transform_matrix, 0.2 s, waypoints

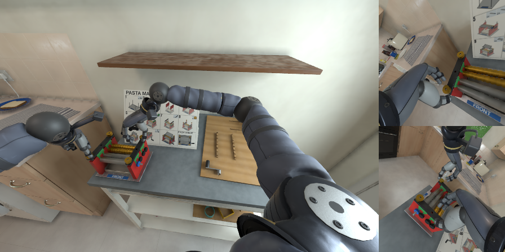R 555 -75 174, 0 8 -100, 45 89 7, 30, tips 15 24 124, 24 69 125, 6 69 125, -10 40 66, -21 39 60. L 616 105 158, 1 0 -100, -99 -16 -1, 38, tips 18 -16 125, 24 -70 125, 6 -69 125, -10 -40 66, -22 -39 58. Base. Head -33 39. Camera 122 -48 546, 65 -43 -63, -55 -84 0
right matrix: -0.894 0.449 -0.001 0.555 0.447 0.891 0.084 -0.075 0.039 0.075 -0.996 0.174; gripper: 0.030; thumb: 0.015 0.024 0.124; index: 0.024 0.069 0.125; middle: 0.006 0.069 0.125; ring: -0.010 0.040 0.066; little: -0.021 0.039 0.060
left matrix: 0.165 -0.986 0.013 0.616 -0.986 -0.164 0.004 0.105 -0.001 -0.013 -1.000 0.158; gripper: 0.038; thumb: 0.018 -0.016 0.125; index: 0.024 -0.070 0.125; middle: 0.006 -0.069 0.125; ring: -0.010 -0.040 0.066; little: -0.022 -0.039 0.058
base: 0.000 0.000 0.000
head: -0.582 0.677

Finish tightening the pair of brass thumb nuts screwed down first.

right matrix: -0.965 0.261 -0.020 0.520 0.259 0.963 0.071 -0.044 0.038 0.064 -0.997 0.166; gripper: 0.029; little: -0.021 0.039 0.059
left matrix: 0.277 -0.959 0.056 0.630 -0.961 -0.277 0.010 0.094 0.006 -0.056 -0.998 0.166; gripper: 0.031; thumb: 0.015 -0.024 0.124; middle: 0.006 -0.068 0.125
head: -0.580 0.677
